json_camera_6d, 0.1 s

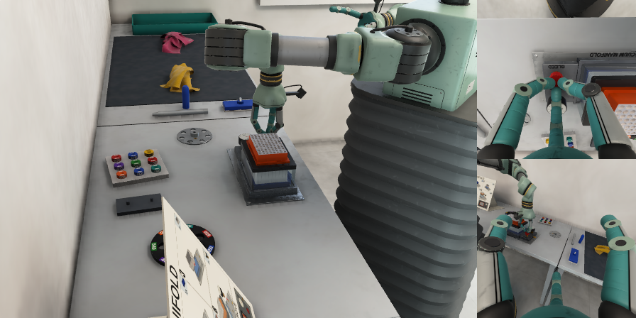R 340 -413 1518, -88 28 -38, -44 -17 88, 142, tips 0 -82 147, 71 41 147, -71 41 147. L 84 -77 1347, -2 87 50, 65 39 -65, 6, tips 0 11 147, 9 -6 147, -10 -6 147. Base. Camera 683, 2 -87 -50
{"right": {"position": [0.340, -0.413, 1.518], "rotation": [-0.180, -0.945, -0.273, -0.435, -0.172, 0.884], "gripper": 0.142, "thumb": [0.000, -0.082, 0.147], "index": [0.071, 0.041, 0.147], "middle": [-0.071, 0.041, 0.147]}, "left": {"position": [0.084, -0.077, 1.347], "rotation": [0.760, -0.314, 0.570, 0.650, 0.391, -0.652], "gripper": 0.006, "thumb": [0.000, 0.011, 0.147], "index": [0.009, -0.006, 0.147], "middle": [-0.010, -0.006, 0.147]}, "base": [0.000, 0.000, 0.000]}

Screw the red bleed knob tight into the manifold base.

{"right": {"position": [0.340, -0.413, 1.518], "rotation": [-0.181, -0.945, -0.274, -0.435, -0.173, 0.884], "gripper": 0.142, "thumb": [0.000, -0.082, 0.147], "index": [0.071, 0.041, 0.147], "middle": [-0.071, 0.041, 0.147]}, "left": {"position": [0.084, -0.066, 1.353], "rotation": [0.291, -0.475, 0.830, 0.956, 0.162, -0.243], "gripper": 0.006, "thumb": [0.000, 0.011, 0.147], "index": [0.009, -0.006, 0.147], "middle": [-0.010, -0.007, 0.147]}, "base": [0.000, 0.000, 0.000]}
